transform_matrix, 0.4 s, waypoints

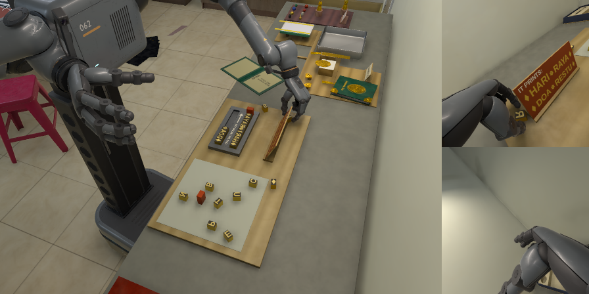R 514 -279 522, 89 43 -12, 44 -90 4, 96, tips 17 -13 122, 29 106 123, 6 107 125, -18 107 121. L 561 330 39, -11 -24 -96, -98 17 7, 15, tips 17 -25 124, 25 -68 125, 6 -43 75, -13 -40 67. Camera 864 -556 849, -39 56 -73, 85 53 -5
right matrix: 0.096 0.437 0.894 0.514 0.088 -0.899 0.430 -0.279 0.992 0.038 -0.124 0.522; gripper: 0.096; thumb: 0.017 -0.013 0.122; index: 0.029 0.106 0.123; middle: 0.006 0.107 0.125; ring: -0.018 0.107 0.121
left matrix: -0.143 -0.983 -0.114 0.561 -0.956 0.167 -0.241 0.330 0.256 0.074 -0.964 0.039; gripper: 0.015; thumb: 0.017 -0.025 0.124; index: 0.025 -0.068 0.125; middle: 0.006 -0.043 0.075; ring: -0.013 -0.040 0.067

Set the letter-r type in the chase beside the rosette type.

right matrix: 0.096 0.437 0.895 0.514 0.088 -0.899 0.429 -0.279 0.992 0.037 -0.124 0.522
left matrix: -0.142 -0.983 -0.113 0.560 -0.957 0.166 -0.240 0.329 0.255 0.074 -0.964 0.033; gripper: 0.013; thumb: 0.017 -0.027 0.124; index: 0.025 -0.067 0.125; ring: -0.013 -0.040 0.066
